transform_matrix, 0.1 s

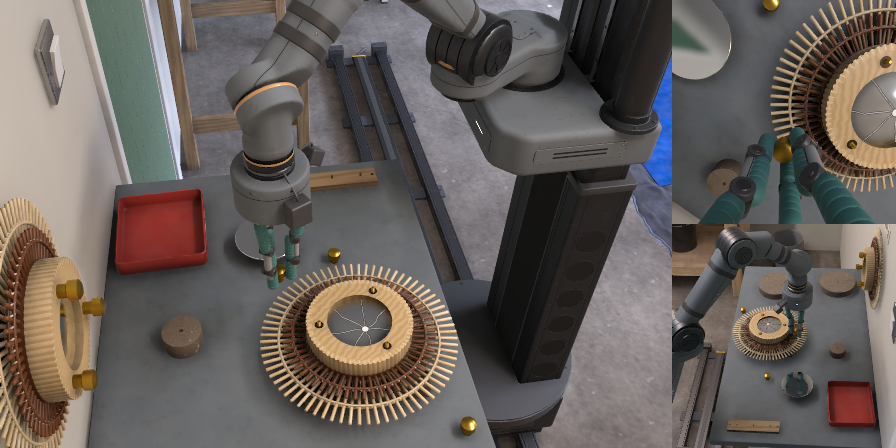R 515 314 125, 0 0 -100, -100 4 0, 20. Camera 544 1011 886, -12 -71 -69, -99 16 0
matrix: -0.042 -0.999 -0.002 0.515 -0.999 0.042 0.003 0.314 -0.003 0.002 -1.000 0.125; gripper: 0.020

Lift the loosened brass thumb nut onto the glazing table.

matrix: -0.515 -0.857 0.002 0.532 -0.857 0.515 -0.001 0.291 0.000 -0.003 -1.000 0.114; gripper: 0.010
